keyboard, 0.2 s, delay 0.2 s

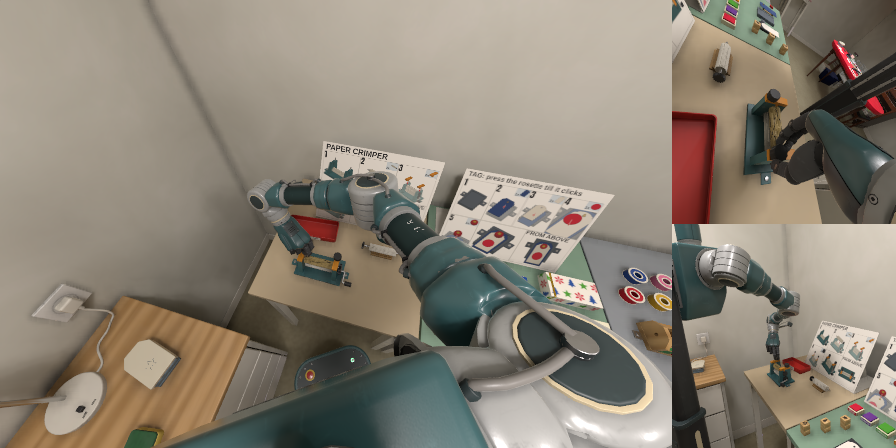R -110 673 337, 0 100 0, 72 1 -69, 20, tips 16 28 125, 23 64 125, 6 62 125, -10 43 56, -22 42 50. Base. Head -17 57. Camera 779, 0 84 54, 100 0 0

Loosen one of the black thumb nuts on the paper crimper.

> z6 thumb 0 -2 0 index 0 2 0 middle 0 2 0
